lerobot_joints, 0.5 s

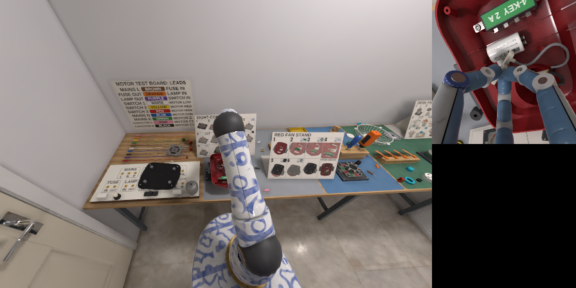R joints -4 49 -23 88 17 64 -47, 503 -97 911, -29 4 -96, 89 39 -25, 1, tips 0 -12 146, 5 4 145, -6 4 145. Torso joints 586. Base. Head -15 45. Camera 19 130 1612, 68 -18 -71, -26 -97 0
{"j1.pos": -4.0, "j2.pos": 48.8, "j3.pos": -23.3, "j4.pos": 87.8, "j5.pos": 17.0, "j6.pos": 64.3, "j7.pos": -47.0, "grip.pos": 1, "thumb_x.pos": 0.0, "thumb_y.pos": -11.6, "thumb_z.pos": 145.9, "index_x.pos": 5.2, "index_y.pos": 3.8, "index_z.pos": 145.4, "middle_x.pos": -5.6, "middle_y.pos": 4.2, "middle_z.pos": 145.4, "t1.pos": 585.5, "forward.pos": 0.0, "left.pos": 0.0, "turn_left.pos": 0.0, "pan.pos": -15.1, "tilt.pos": 45.1}

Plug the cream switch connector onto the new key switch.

{"j1.pos": -8.5, "j2.pos": 40.9, "j3.pos": -26.1, "j4.pos": 101.1, "j5.pos": 21.6, "j6.pos": 53.5, "j7.pos": -36.0, "grip.pos": 7, "thumb_x.pos": 0.0, "thumb_y.pos": 6.1, "thumb_z.pos": 135.8, "index_x.pos": -14.1, "index_y.pos": -8.8, "index_z.pos": 130.4, "middle_x.pos": 13.7, "middle_y.pos": -8.3, "middle_z.pos": 130.2, "t1.pos": 585.5, "forward.pos": 0.0, "left.pos": 0.0, "turn_left.pos": 0.0, "pan.pos": -14.9, "tilt.pos": 45.0}
